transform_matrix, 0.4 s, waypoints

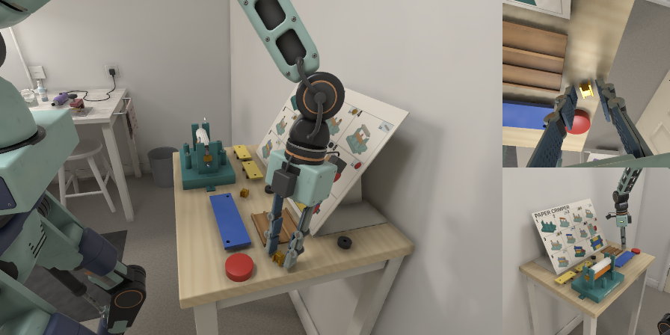R 487 -170 32, -15 -8 -98, 47 -88 0, 34. Base. Camera 329 -490 399, 25 84 -49, 96 -27 2
matrix: 0.870 0.468 -0.153 0.487 0.460 -0.884 -0.082 -0.170 -0.174 0.001 -0.985 0.032; gripper: 0.034
base: 0.000 0.000 0.000

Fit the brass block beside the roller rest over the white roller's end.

matrix: 0.870 0.468 -0.153 0.487 0.461 -0.884 -0.083 -0.170 -0.174 0.001 -0.985 0.032; gripper: 0.012
